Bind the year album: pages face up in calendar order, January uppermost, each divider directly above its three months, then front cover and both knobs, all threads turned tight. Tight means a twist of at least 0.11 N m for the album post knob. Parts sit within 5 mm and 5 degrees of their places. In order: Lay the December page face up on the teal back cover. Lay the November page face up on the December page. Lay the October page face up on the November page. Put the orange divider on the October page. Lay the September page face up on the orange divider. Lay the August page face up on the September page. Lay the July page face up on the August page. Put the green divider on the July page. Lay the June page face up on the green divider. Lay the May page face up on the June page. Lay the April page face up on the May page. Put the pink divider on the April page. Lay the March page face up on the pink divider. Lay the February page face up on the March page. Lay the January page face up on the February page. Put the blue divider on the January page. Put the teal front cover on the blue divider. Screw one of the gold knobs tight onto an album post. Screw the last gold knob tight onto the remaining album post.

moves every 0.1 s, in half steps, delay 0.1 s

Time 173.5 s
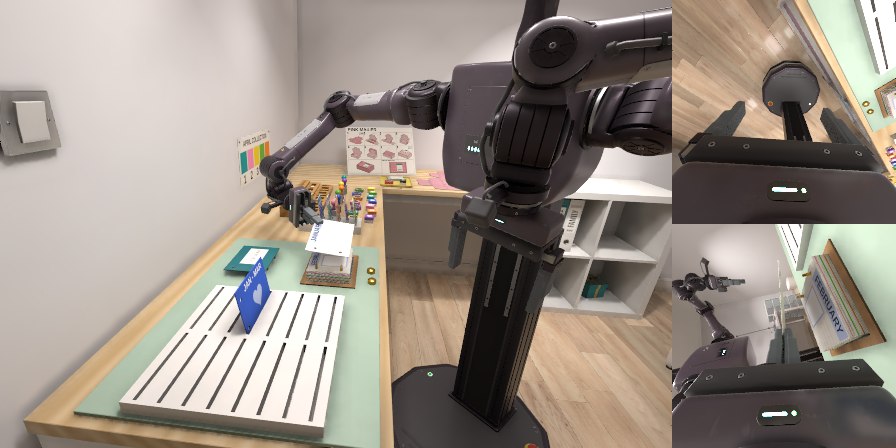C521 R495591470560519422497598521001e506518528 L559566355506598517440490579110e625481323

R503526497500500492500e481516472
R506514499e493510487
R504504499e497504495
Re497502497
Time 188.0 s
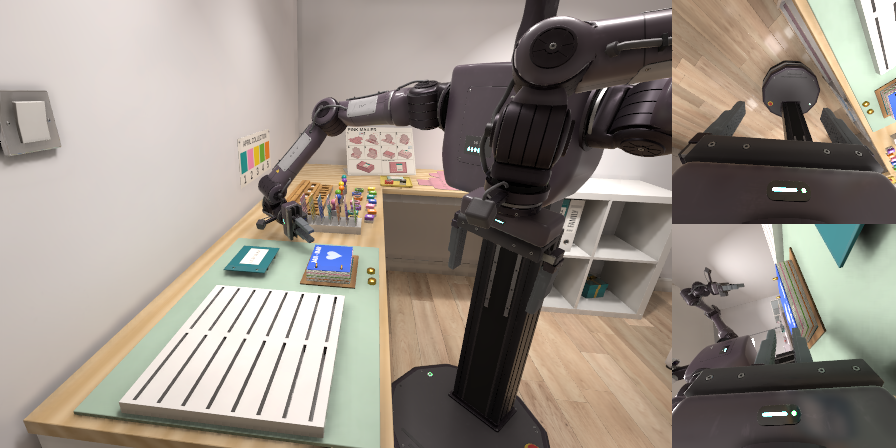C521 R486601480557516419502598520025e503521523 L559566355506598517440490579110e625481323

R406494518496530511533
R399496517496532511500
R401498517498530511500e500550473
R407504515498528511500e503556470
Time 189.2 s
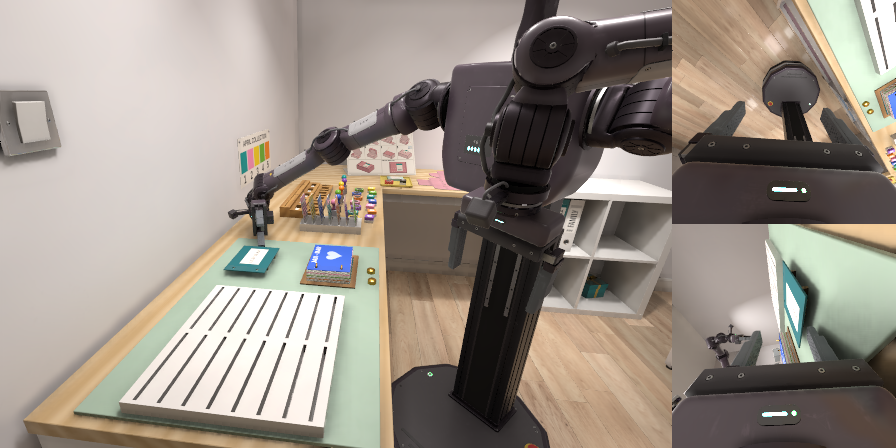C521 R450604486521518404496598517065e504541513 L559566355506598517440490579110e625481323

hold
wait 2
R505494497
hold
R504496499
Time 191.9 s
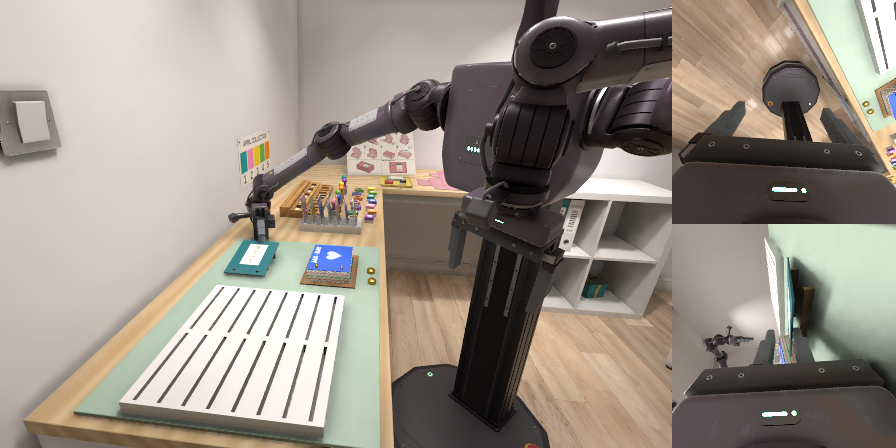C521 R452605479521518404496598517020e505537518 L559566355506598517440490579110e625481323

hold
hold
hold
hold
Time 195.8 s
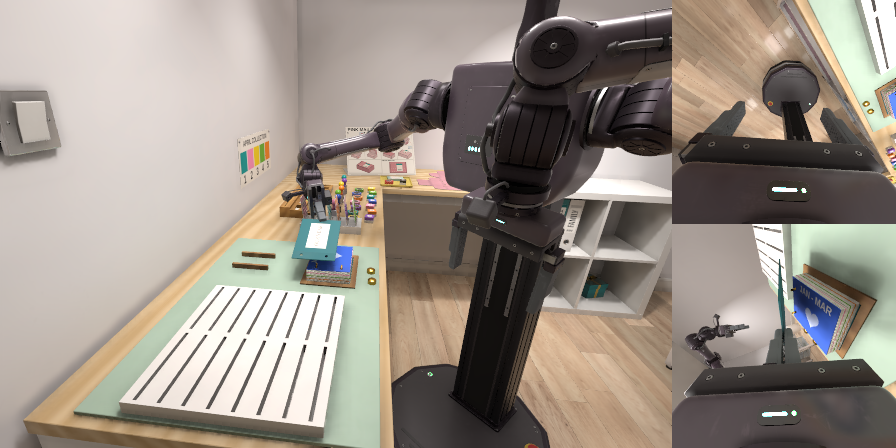C521 R502587472521533408506594535002e557538550 L559566355506598517440490579110e624481323

R540514495
R518514498
R506510499
hold
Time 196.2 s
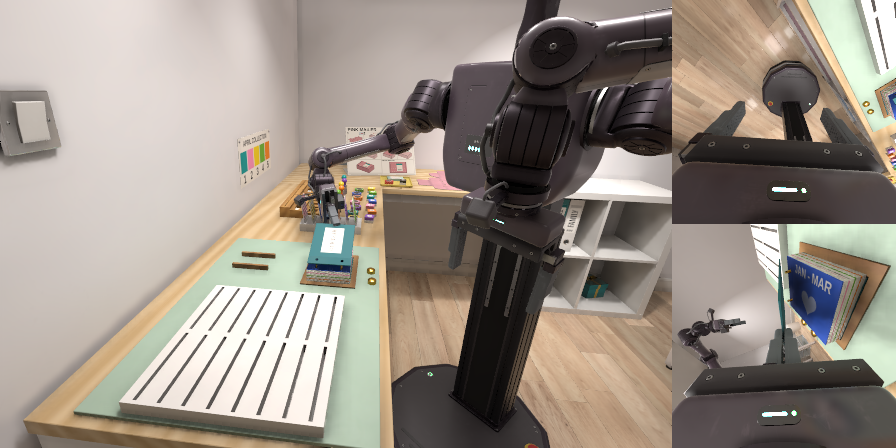C521 R507590471522533408506594535002e560538550 L559566355506598517440490579110e624481323

hold
hold
R502502501
R500506502
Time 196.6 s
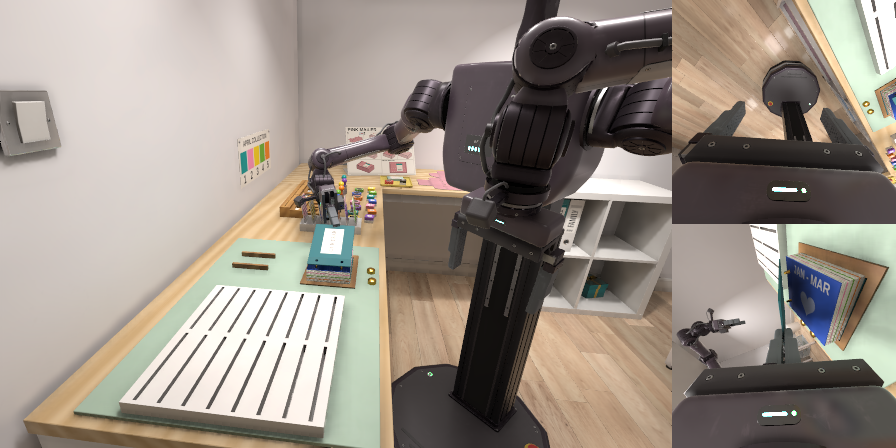C521 R506591472522533408506594535002e560538550 L559566355506598517440490579110e624481323

R500512502
R502518501502500500540
R504512499502500501540
R504504499500500502540
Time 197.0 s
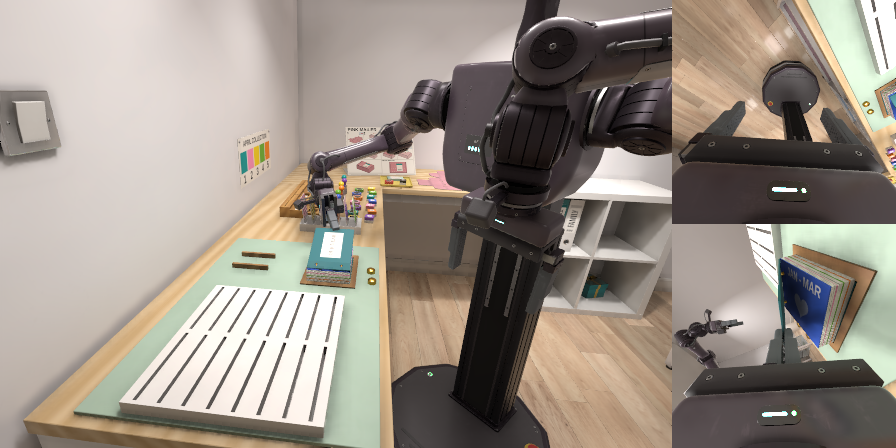C521 R506594472522533408506593535002e559539550 L559566355506598517440490579110e624481323

R502500501500500500540
R502498501500500500540
R502498500500500500540
R502498500500500500540
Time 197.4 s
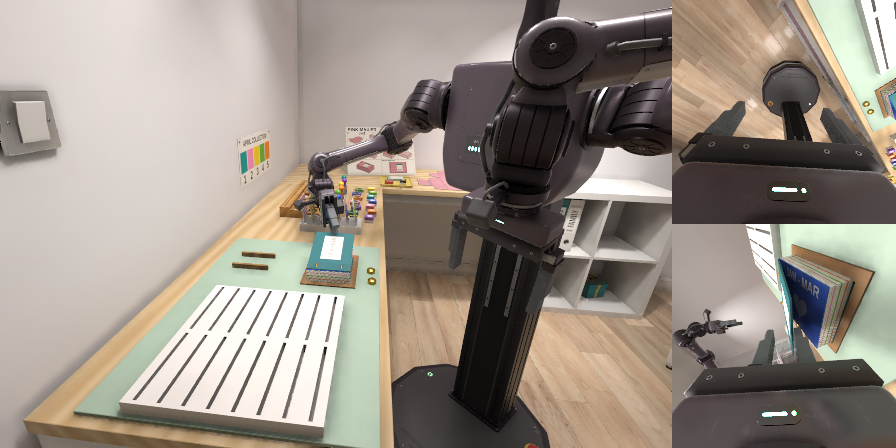C521 R506594472522533408506594535041e559539550 L559566355506598517440490579110e624481323

R502498500500500500537
hold
hold
hold
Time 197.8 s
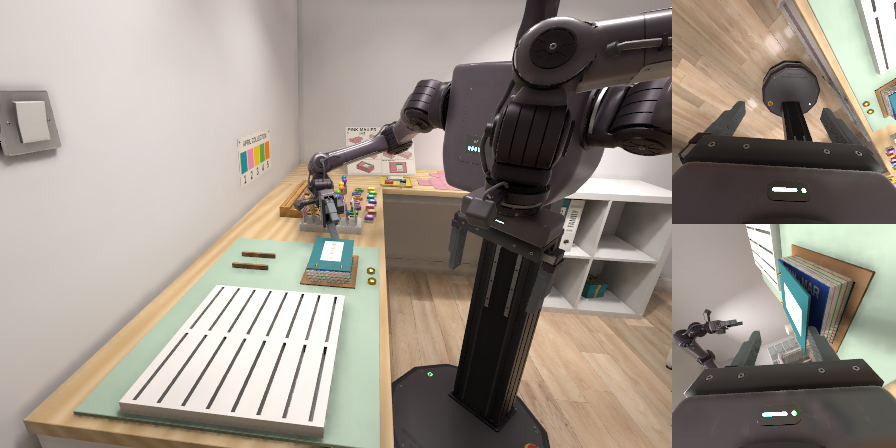C521 R506594472522533408506594535079e559539550 L559566355506598517440490579110e624481323

hold
R502498501
R502498508
R501498514
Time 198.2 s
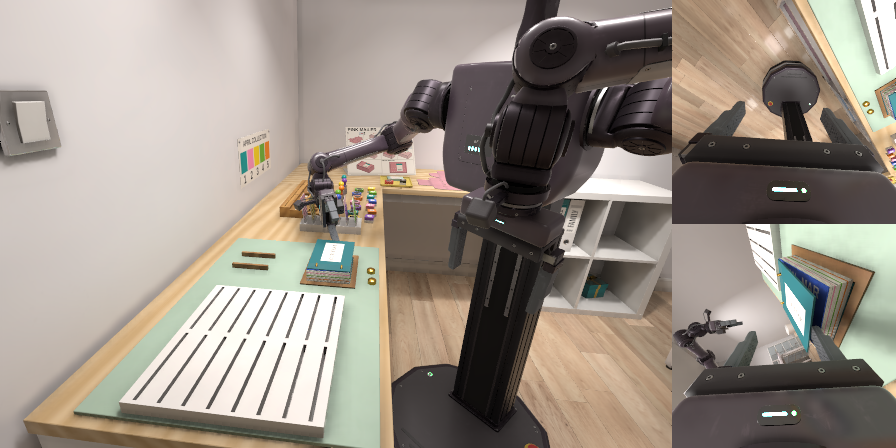C521 R506594473521533408506594535078e559538550 L559566355506598517440490579110e624481323

R500498516
R500498516
R500498510
hold
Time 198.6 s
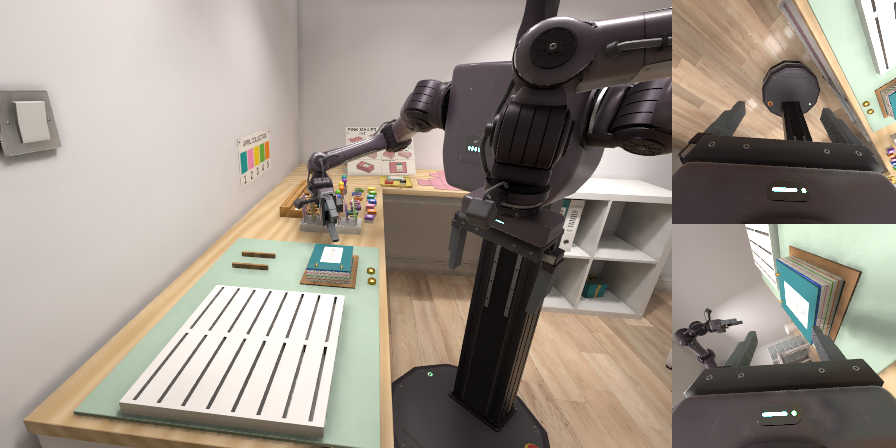C521 R506594476522533408506594535078e558537551 L559566355506598517440490579110e624481323

hold
hold
R502492500 L502494500
R502484500e498486500 L502484500e498486500
R504472499e498472500 L504472499e498472500
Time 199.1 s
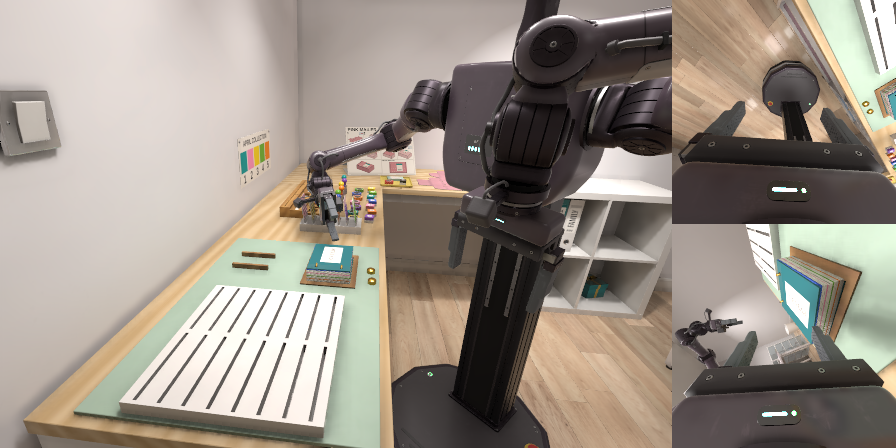C521 R506592476522533408506594535078e558536551 L559564355506598517440490579110e624480323

R504462499e498464499 L504462501e498462500
R502454500e500460500 L504454501e498458500
R502448500e500458500 L502450500e498456500
R502450501e500458500 L502452500e498456500
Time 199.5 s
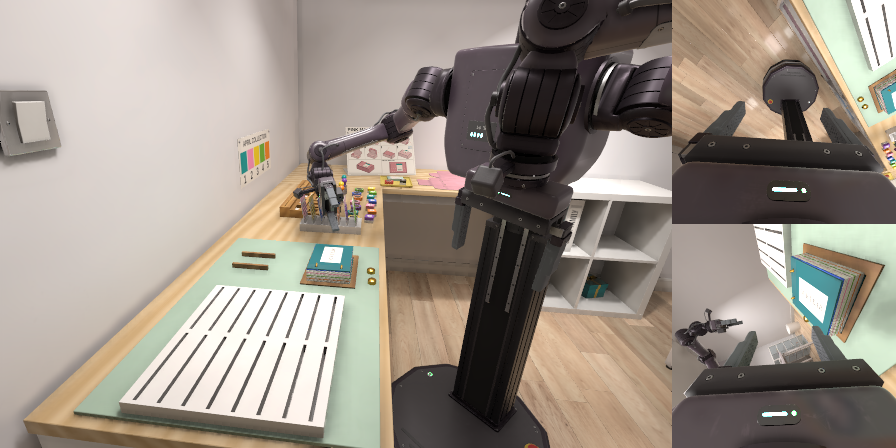C521 R506583476521533408506593535078e559527551 L559554355506598517440490579110e625471323

R502456500e498458500 L504456499e498458500
R502460500e498460500 L504460499e498460500
R504462499e498462499 L502462500e498462500
R504460499e498462499 L502460500e498462500
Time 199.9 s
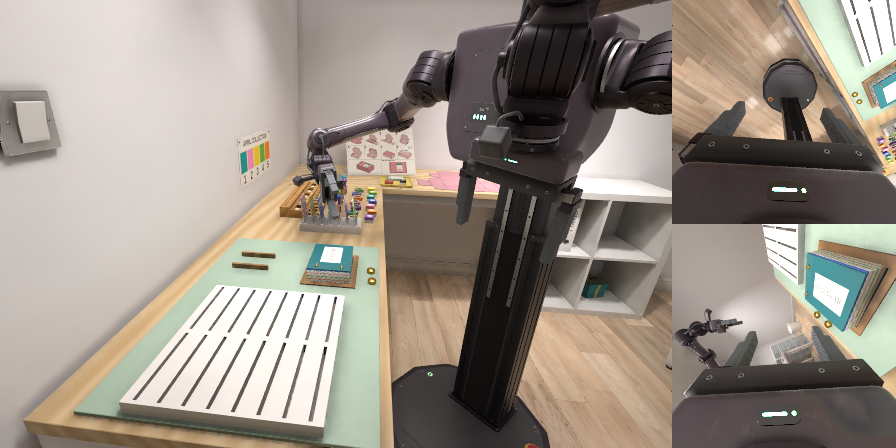C521 R506574476522533408506593535078e559518551 L559545355506598517440490579110e625462323

R502460500e498462499 L504462499e498462499
R502458500e498460499 L504460499e498460500
R504456499e498460500 L504458501e498458500
R504456501e500460500 L502456501e498458500
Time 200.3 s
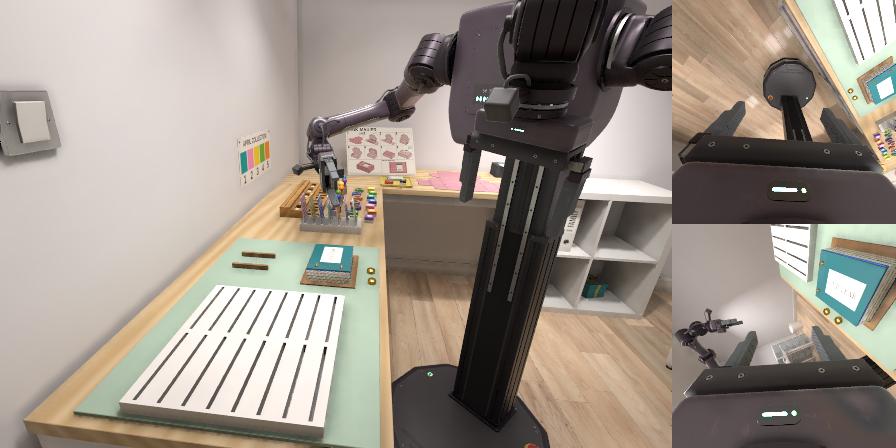C521 R506564476522533408506594535078e559509551 L559536355506598517440490579110e625453323

R504458501e498460500 L502458500e498460500
R502462500e496462499 L504462499e496462499
R502460500e496460499 L504462499e498460499
R502456500e498458500 L502458500e498458500
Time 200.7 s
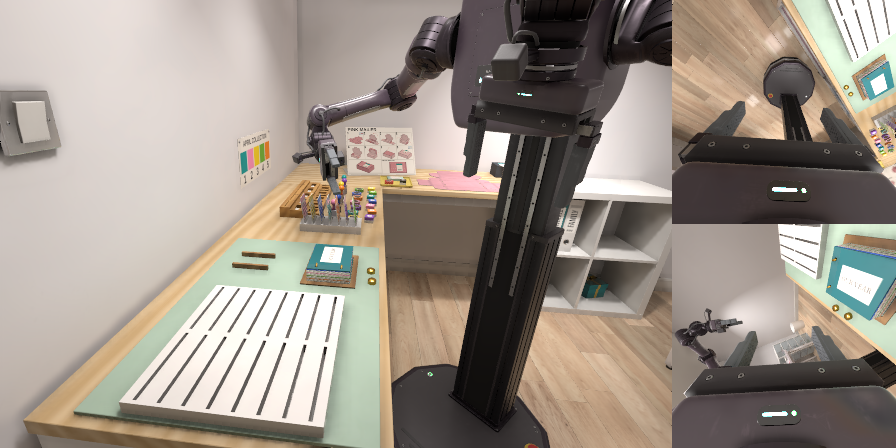C521 R505556476522533408506594535078e558500551 L559527355506598517440490579110e625444323

R504458499e498460500 L504458499e498460500
R504460499e498462499 L504460499e498460500
R504460499e498462499 L504462499e496460499
R502466500e494460499 L502468500e496462499
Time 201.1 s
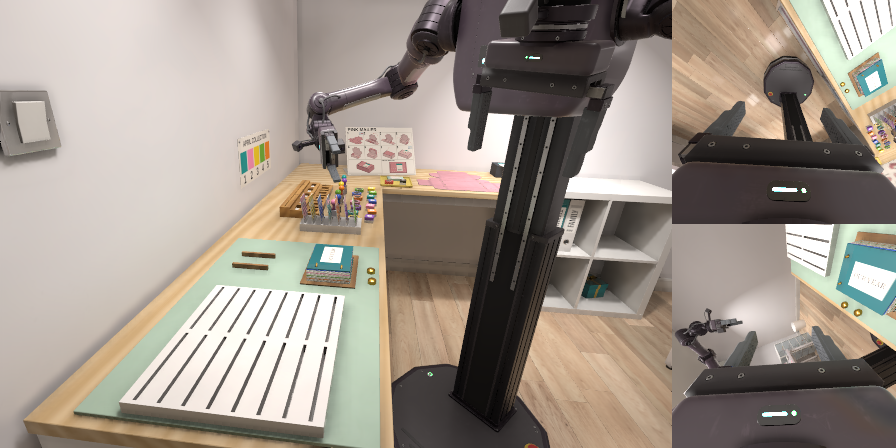C521 R506547476522533408506594535078e559491551 L559519355506598517440490579110e625435323

R502478501e494468499 L502478501e496472499
R502488501e496484499 L504488501e496486499
R502494500
hold
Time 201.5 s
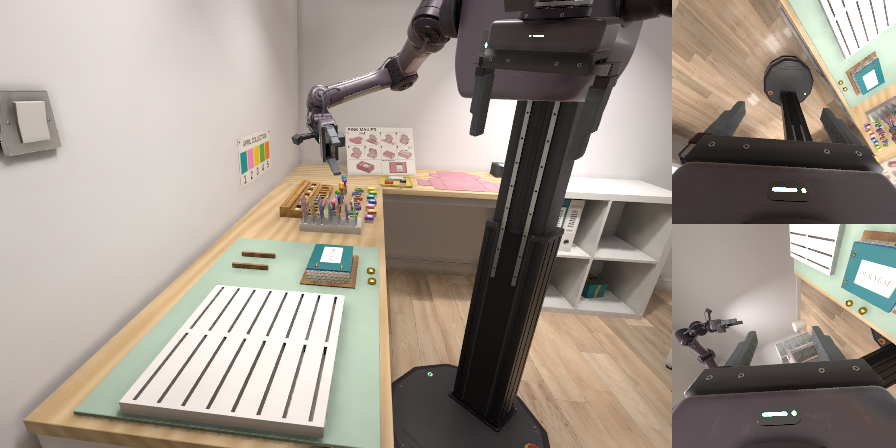C521 R505544476522533408506594535078e558487551 L559516355506598517440490579110e624431323

hold
hold
R509508496507496503500
R516522490513490505500
R525538484522484507500
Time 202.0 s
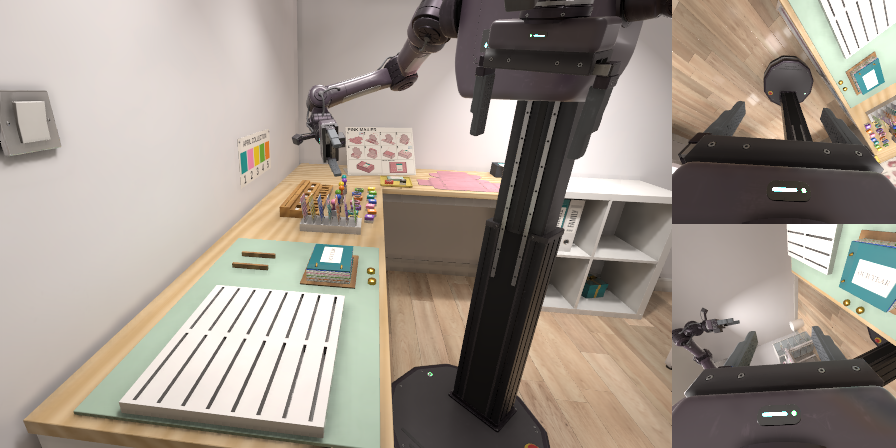C521 R507546475524538411503592540078e557486551 L559516355506598517440490579110e625431323

R530550481531476509460
R534556478534472513500
R534558478535468517500
R534558478533466519500
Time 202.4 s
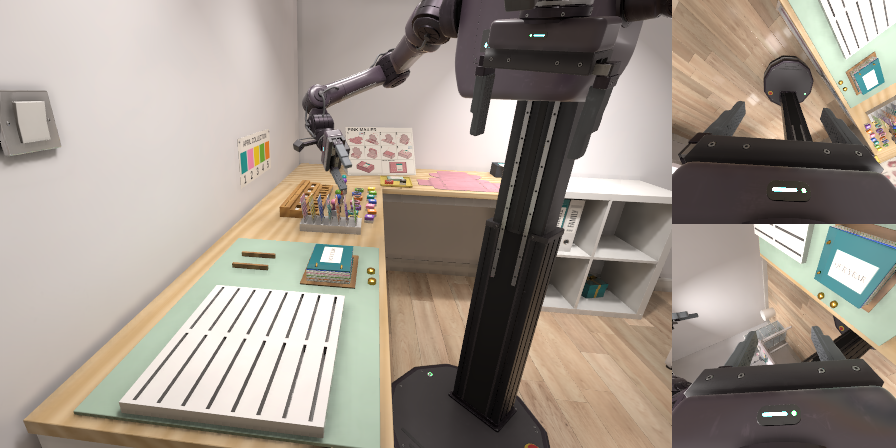C521 R513559470537560429485579559063e548484550 L559516355506598517440490579110e625431323

R532558480532466521500
R530560481530466522500
R530560481528466524500
R527556484526466525500e431496467
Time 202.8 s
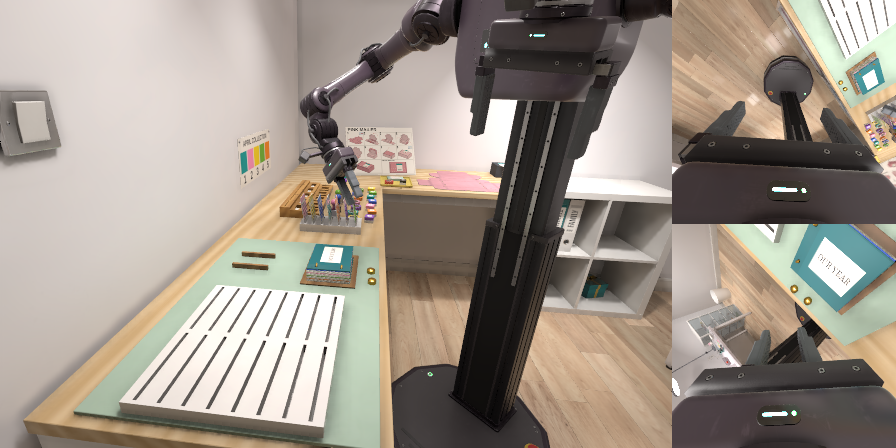C521 R520573465540580456456559568038e532480546 L559516355506598517440490579110e625431323

R524554486522468526500e461534466
R523556484521468528500e490566465
R528560481521466528500e501582461
R528562479519466530500e506582455
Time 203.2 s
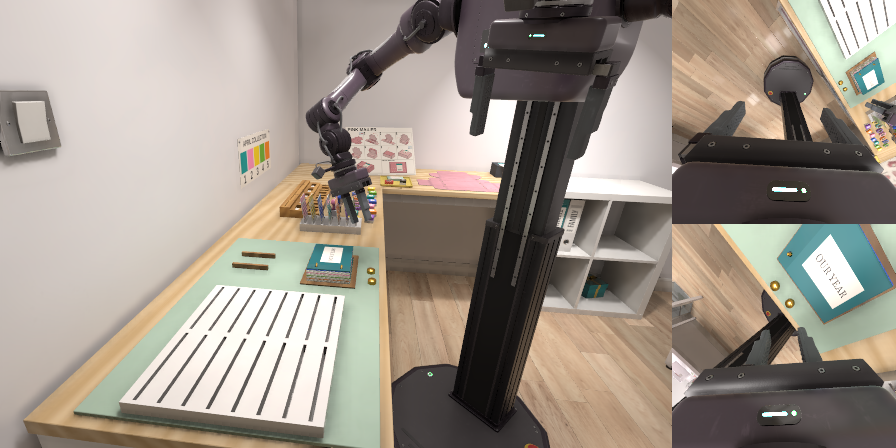C521 R524586461531593480430537561038e528491538 L559516355506598517440490579110e625431323

R524562478518468533500e512576456
R521560477516470535500 L502500500
R519558477514472534500
R516546482508476527500
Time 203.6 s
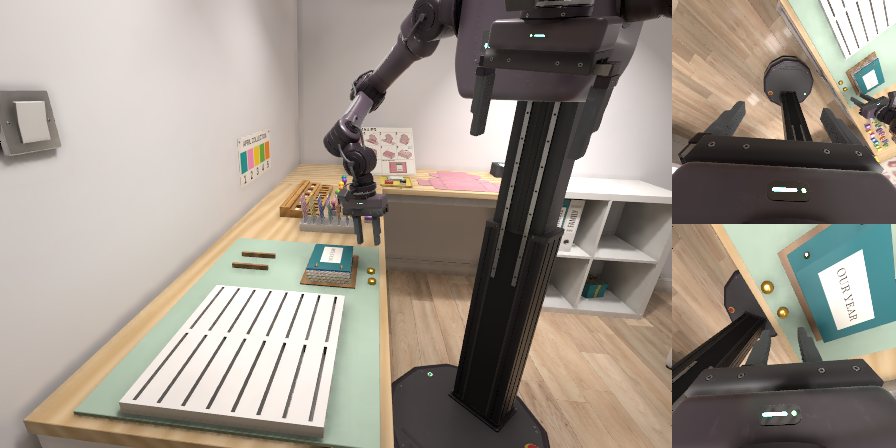C521 R529599456510599497411510545038e531506530 L559516355506598517440490579110e625431323

R512530489504484519500
R507516494503492512500
R504508499501496506500
R502504500
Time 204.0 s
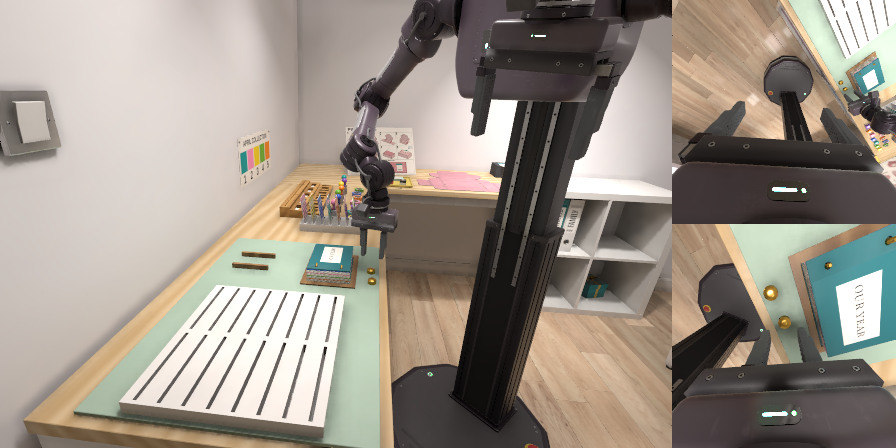C521 R530604454500600500407500538038e533509528 L559516355506598517440490579110e625431323

hold
hold
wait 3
R501500504
hold
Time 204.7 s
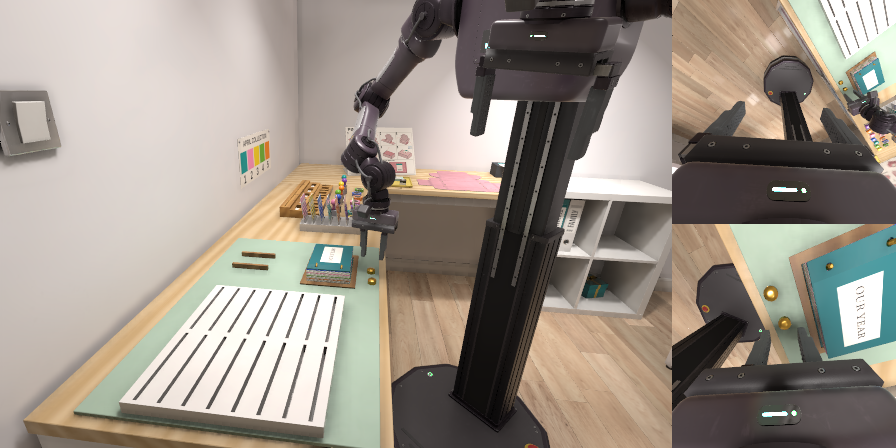C521 R530604454500600500407500538038e533509528 L559516355506598517440490579110e625431323

hold
R502510501
R500522502
R500536500
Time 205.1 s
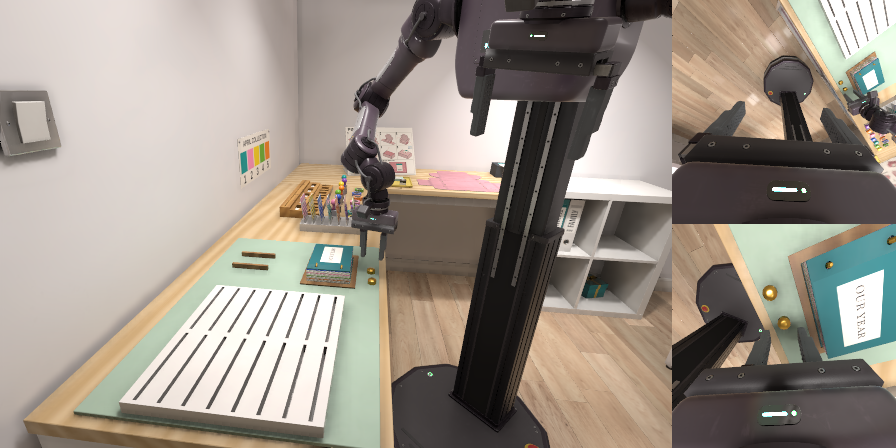C521 R530606454500600500407500538038e533509527 L559516355506598517440490579110e625431323

R502544500
R500538502
R500526502
R502512500
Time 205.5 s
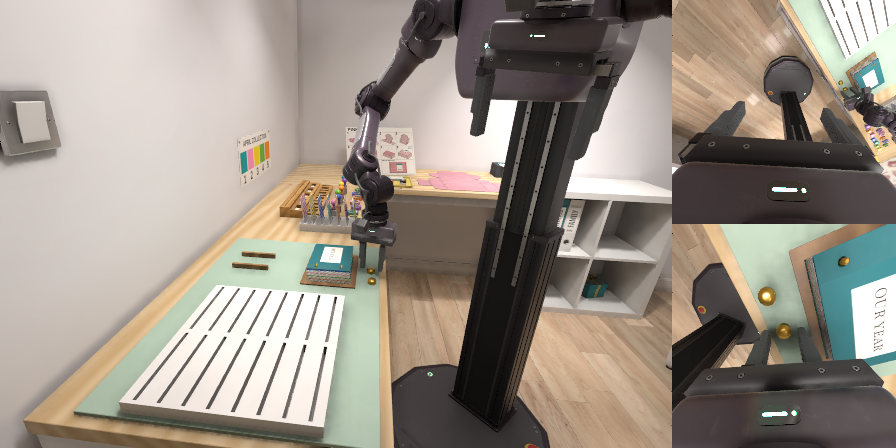C521 R530615454500600500407500538038e534511525 L559516355506598517440490579110e625431323

hold
hold
R500500502500500502462
hold
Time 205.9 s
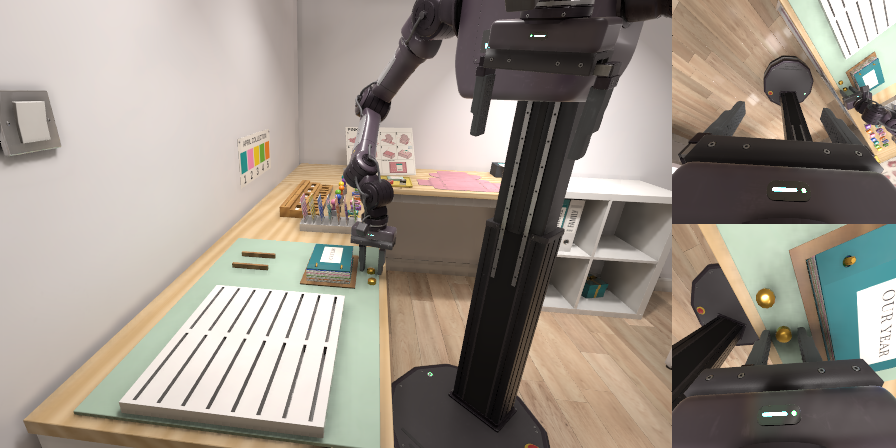C521 R530616454500600500407500538038e534511525 L559516355506598517440490579110e625431323

hold
R502498500
hold
hold
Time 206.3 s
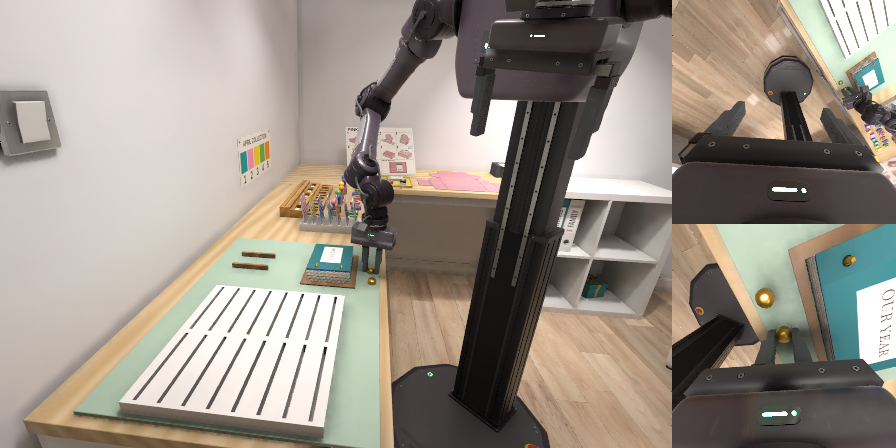C521 R530616454499600500407499538021e534512525 L559516355506598517440490579110e625431323

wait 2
R502480501500492500500
R502458500500478500500
R495434497500458500500e479480507
R487418495500438500500e469478501
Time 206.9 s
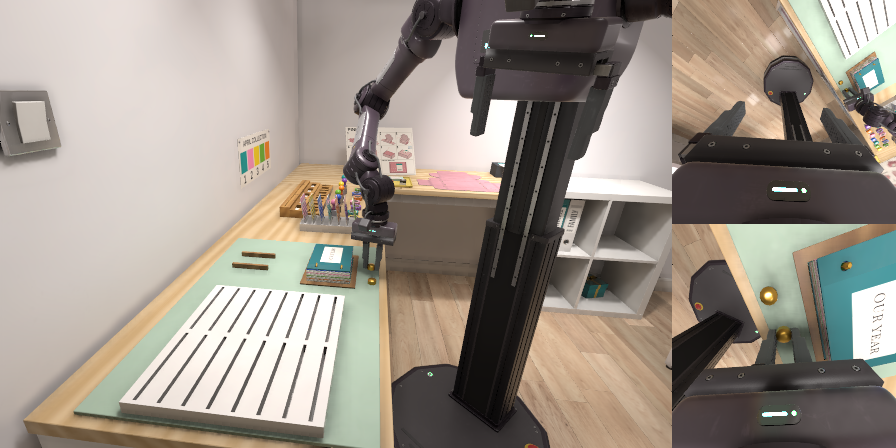C521 R530610454499600500404499526021e531508527 L559516355506598517440490579110e625431323

R467424483502426500500e461488482
R443442468502422500500
R427464457501424498500
R422482456500430500500
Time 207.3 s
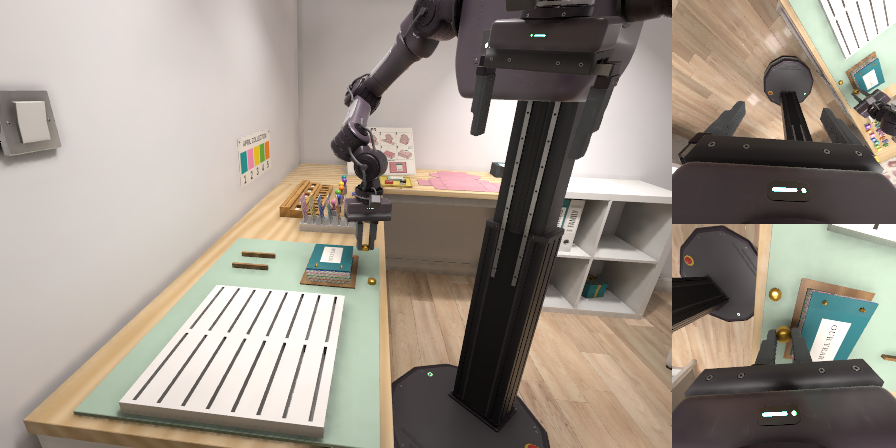C521 R521595449499600500404499471021e522507521 L559516355506598517440490579110e624431323

R441496466500446500500
R464504479500466500500e472494469
R486506491500484500500e479492482
R496506499
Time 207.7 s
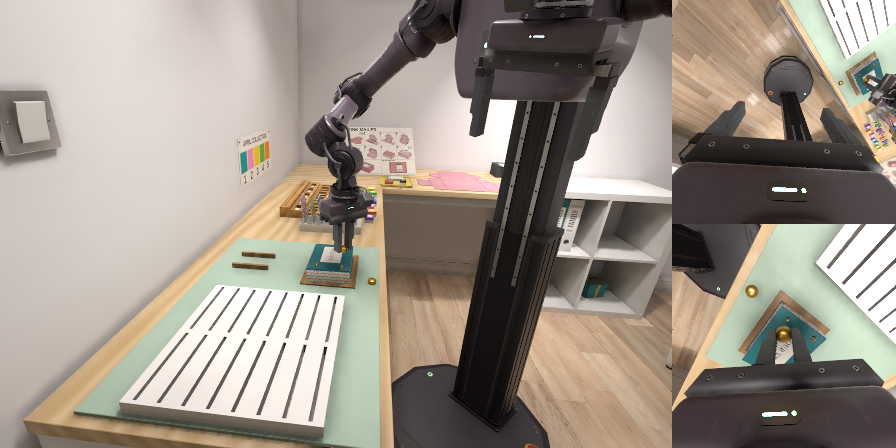C521 R509595442500600500420500440021e516506514 L559516355506598517440490579110e625431323

hold
R502500500498500500500
R502500500
hold
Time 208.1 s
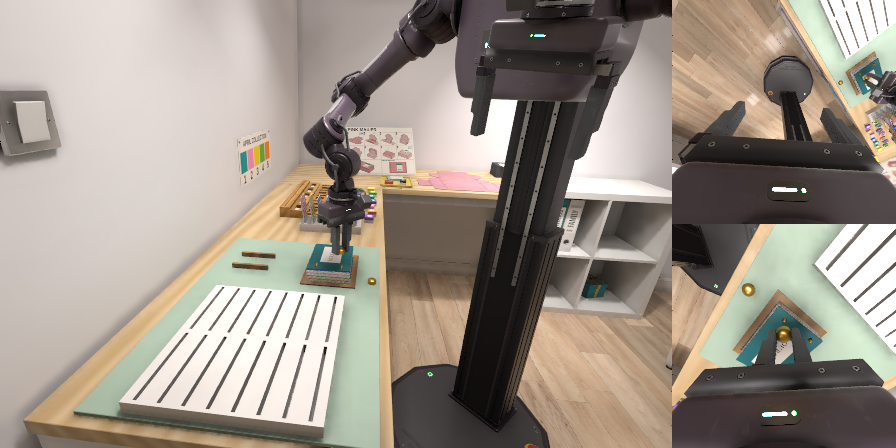C521 R508596442500600499421500439021e516506515 L559516355506598517440490579110e625431323

hold
R502498501
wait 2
R503512497
R505526495
R505532497
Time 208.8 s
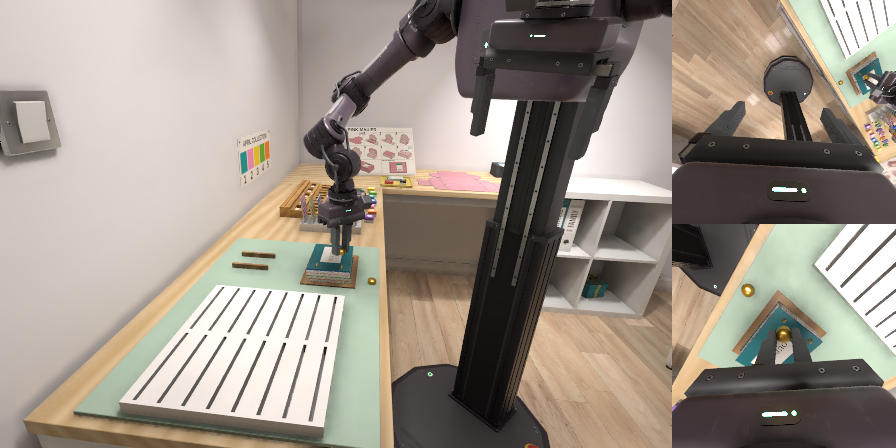C521 R509598442500600499421500439021e517507514 L559516355506598517440490579110e625431323

R503530497
R504518499
hold
hold
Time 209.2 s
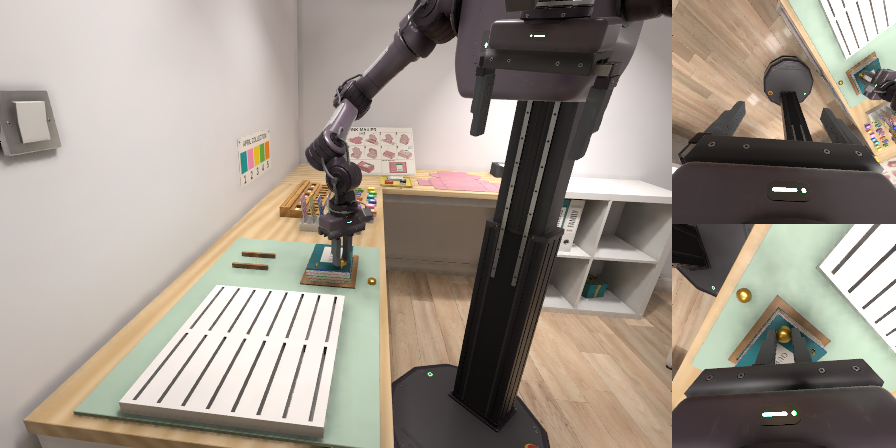C521 R509603441500600499421500439021e517508513 L559516355506598517440490579110e625431323

hold
R500500500
R500502500
R500506500
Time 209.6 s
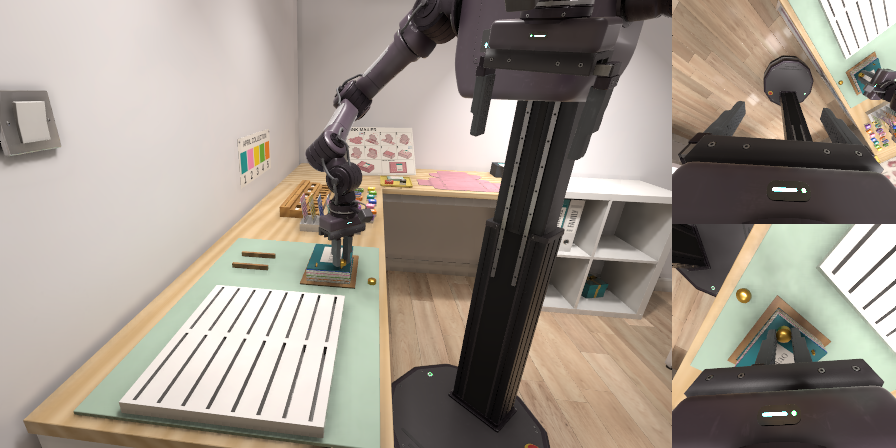C521 R509603441500600499421500439021e517508513 L559516355506598517440490579110e625431323

R502510500
R502506500
hold
hold
R502500501500548500500
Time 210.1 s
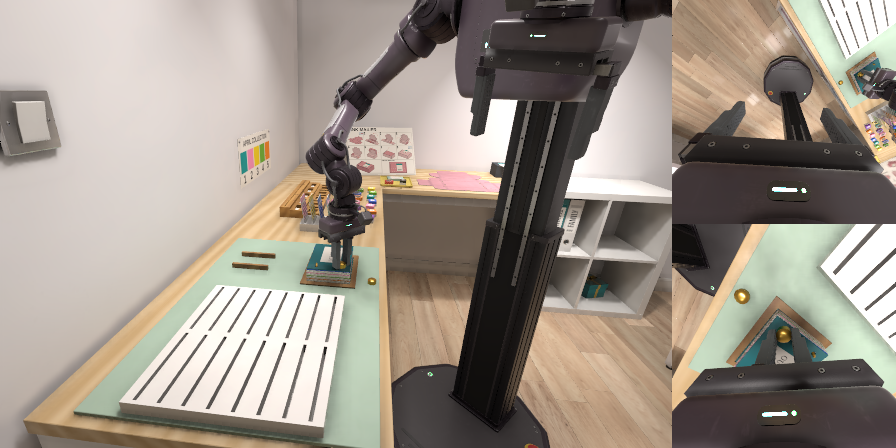C521 R509605441500600499421500439021e518509512 L559516355506598517440490579110e625431323

R502500501500596500500
R504500501500614500500e533530499
R504500501502616500500
R504500499500616500500
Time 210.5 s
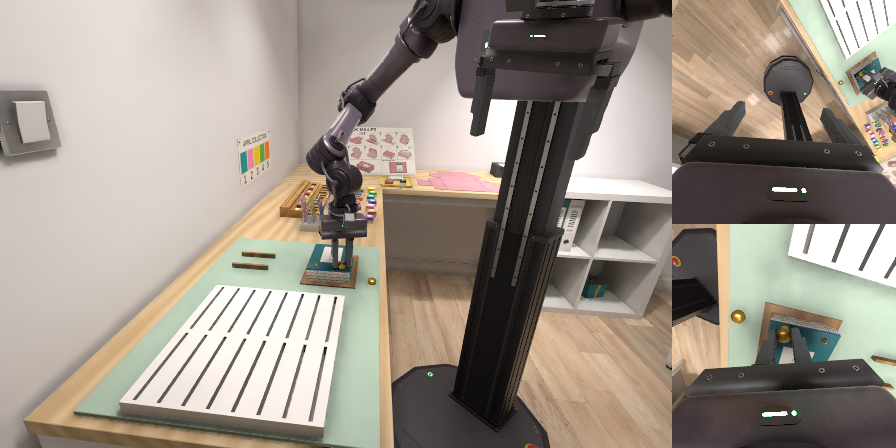C521 R509605441500600500400500502021e524514513 L559516355506598517440490579110e625431323

R504500499500616500500e540528495
R504500499500616498500
R502500500500616498500
R502500500500614500500e547530489
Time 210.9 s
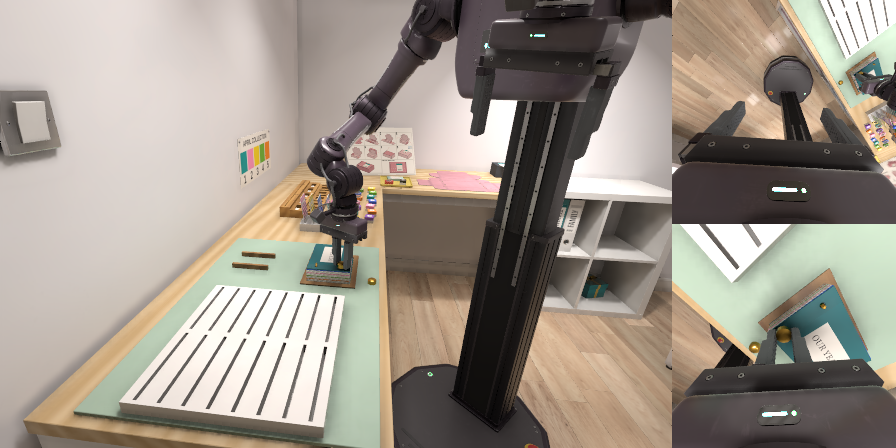C521 R510605441501600500438500579021e532519512 L559516355506598517440490579110e625431323

R502500500500614500500
R501500498500616500500
R501500498500616500500e563530477
R502500500500614500500
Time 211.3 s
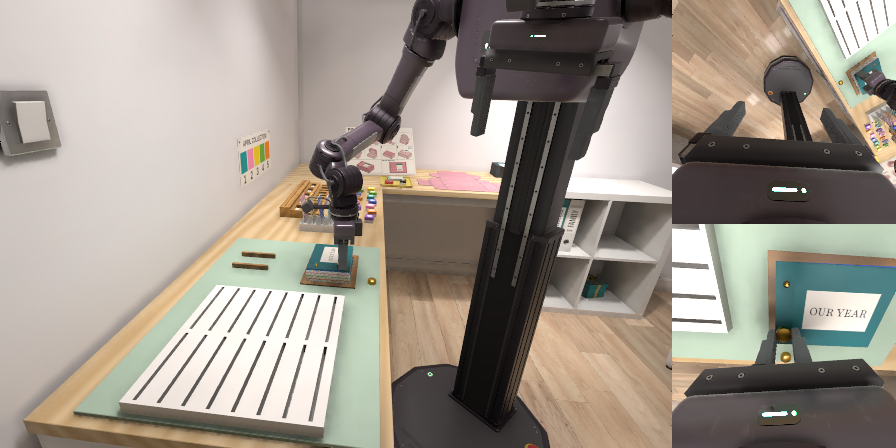C521 R510605441501600500521500598021e545526509 L559516355506598517440490579110e625431323

R500500500500614500500
R500500500500616500500e570524465
R500500500500616498500
R500500500500614498500
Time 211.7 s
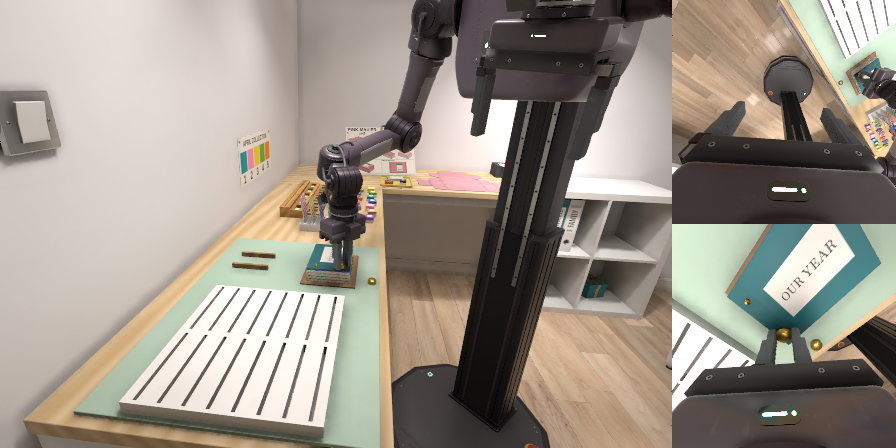C521 R509605440500600499589500546021e560531502 L559516355506598517440490579110e625431323

R500500500500614500500
R500500502500614500500
R500500502500614498500
R500500502500614498500
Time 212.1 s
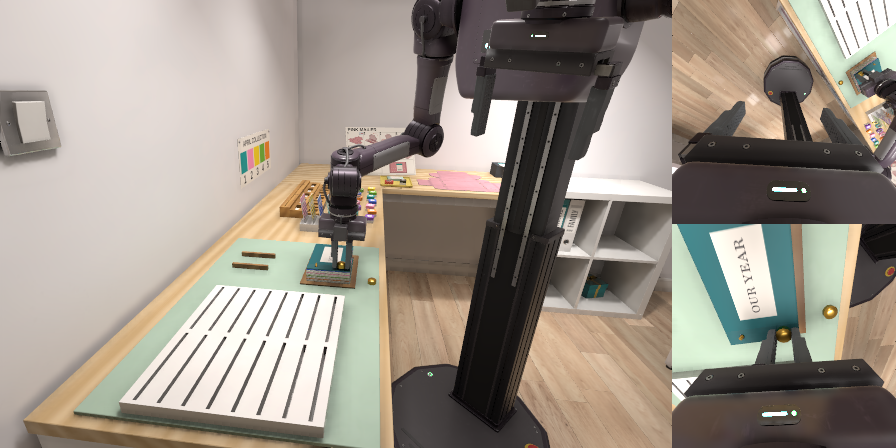C521 R509605440500600499592500462021e572532498 L559516355506598517440490579110e625431323

R500500502500614498500
R502500501500614498500
R502500501500614500500
R502500501500614500500
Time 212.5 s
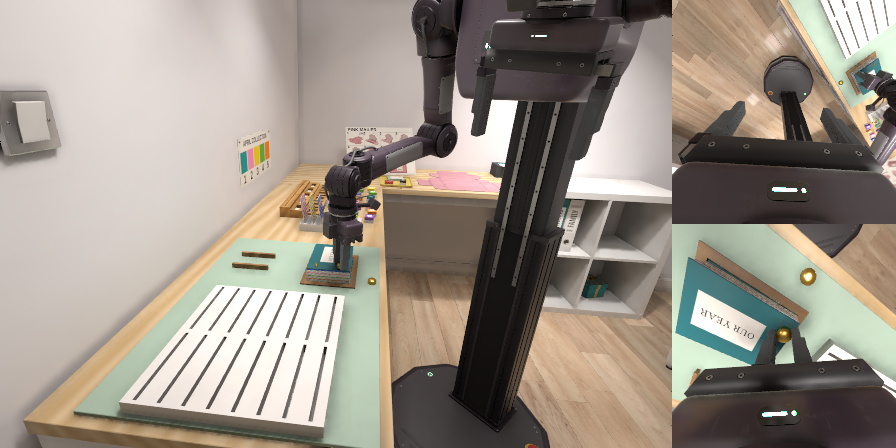C521 R509605441500600500530500405021e578531496 L559516355506598517440490579110e625431323

R502500501500606500500
R502500501500566500500
hold
hold
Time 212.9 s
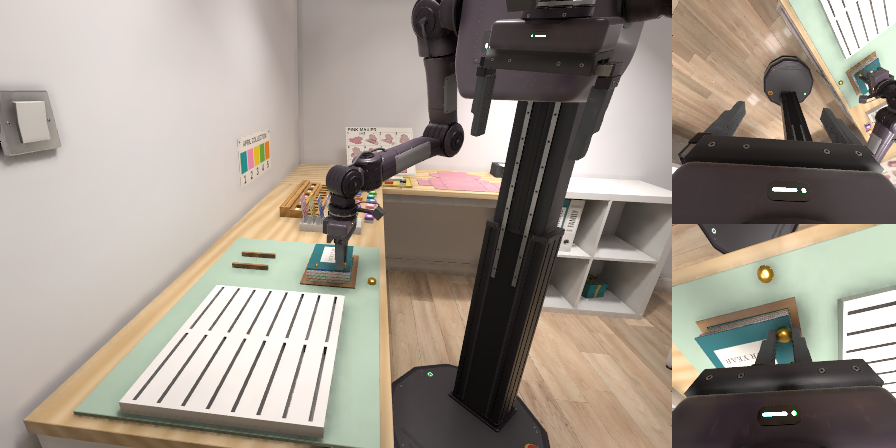C521 R509605441500600500468500405021e581531494 L559516355506598517440490579110e625431323

R502500500500498500510
R502500500500498500507
hold
hold
hold
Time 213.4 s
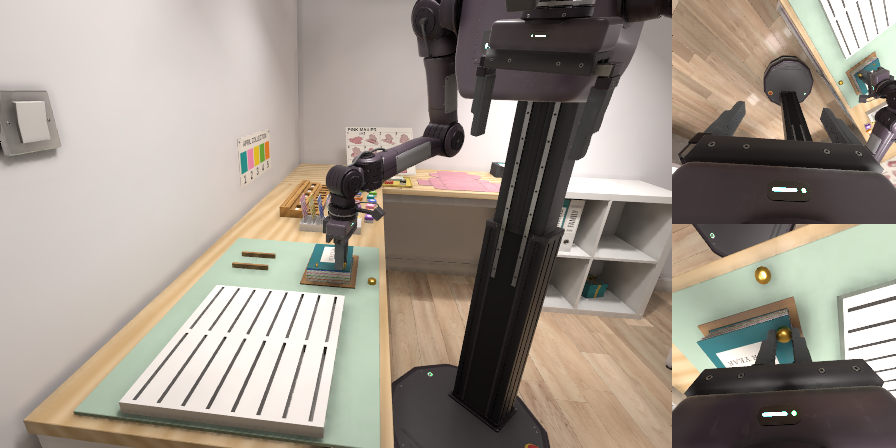C521 R509605441500600500468500405029e581531494 L559516355506598517440490579110e625431323

hold
R500498498498490500500
R500498500498452500500
R500498502500410500500
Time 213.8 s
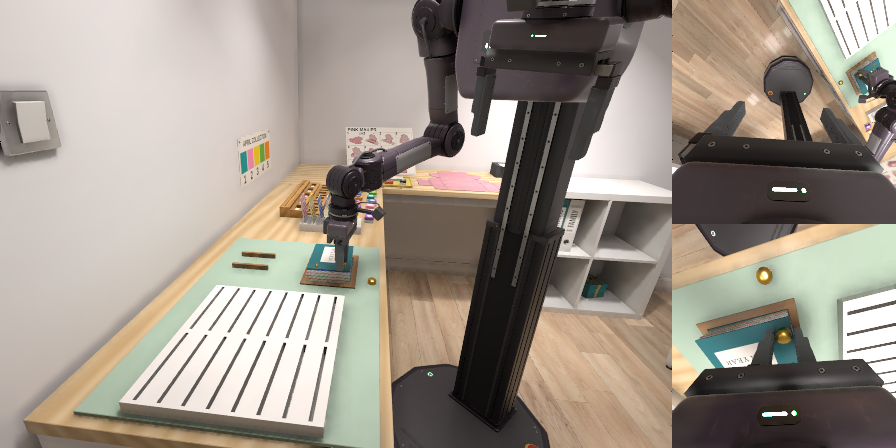C521 R509605441500600499483499401028e581531494 L559516355506598517440490579110e625431323

R499498502500390500500
R500500502500386500500
R500500502500386500500
R500498502500388500500
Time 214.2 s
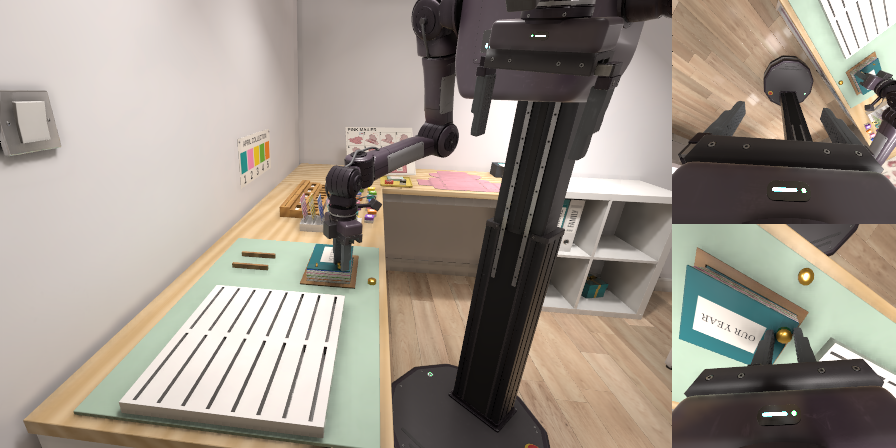C521 R509605441500600500563500423028e576531497 L559516355506598517440490579110e625431323

R500498500498388500500e459502509
R502500500498388500500
R502500501500388500500
R500500502500388500500
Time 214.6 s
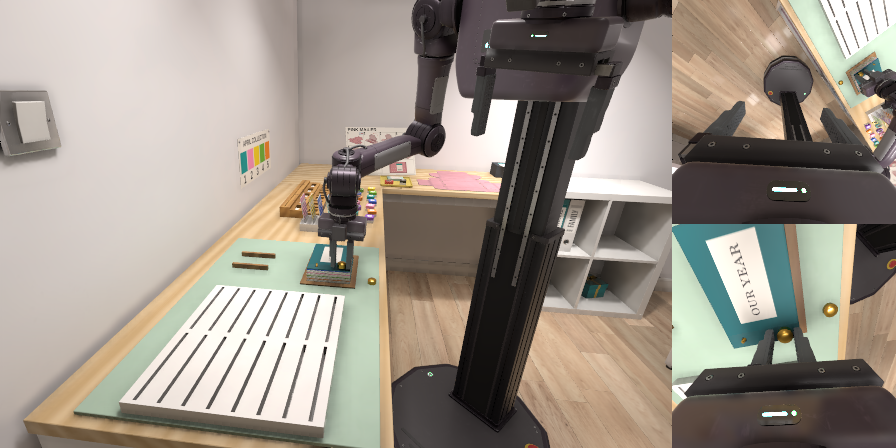C521 R509605441500600499600500498028e566531500 L559516355506598517440490579110e625431323

R500498502500388500500
R502498501500388500500
R504500501500388500500
R504500501500388500500e431480520
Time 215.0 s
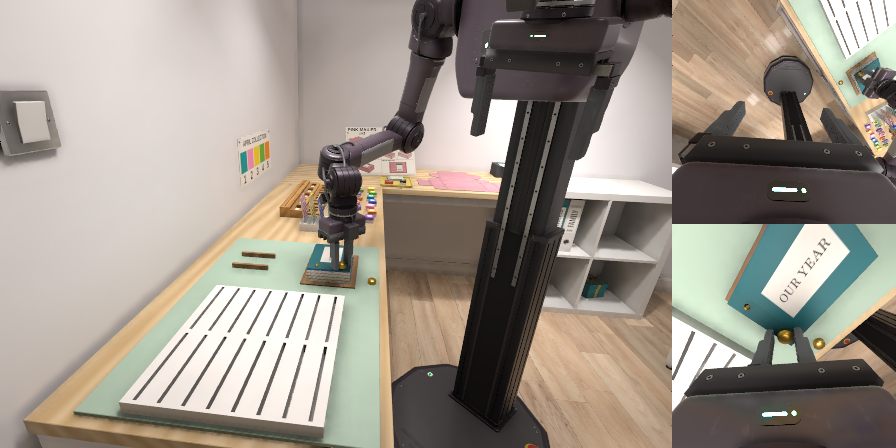C521 R509605441500600500567500575028e551528507 L559516355506598517440490579110e625431323

R502498501500390500500
R502498501500390500500
R502498501500388500500e441474510
R502500500500388500500
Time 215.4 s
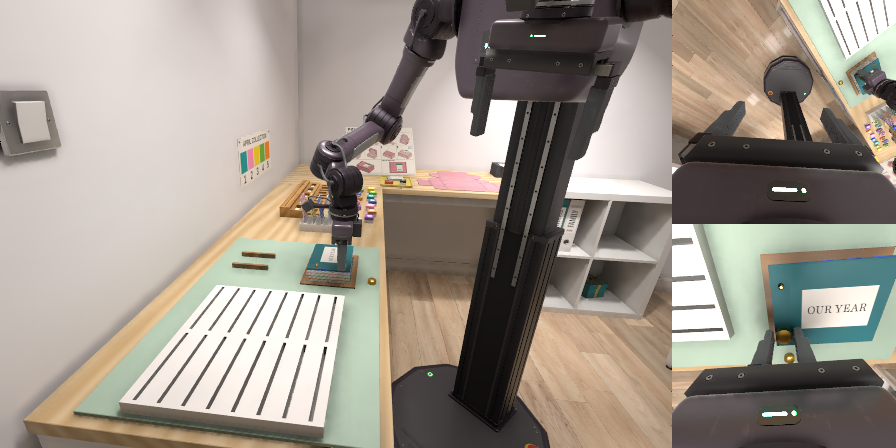C521 R509605441500600500488500599028e538522511 L559516355506598517440490579110e625431323

R500498500500388500500
R500498502500388500500e455474502
R502498500500386500500
R502498500500388500500
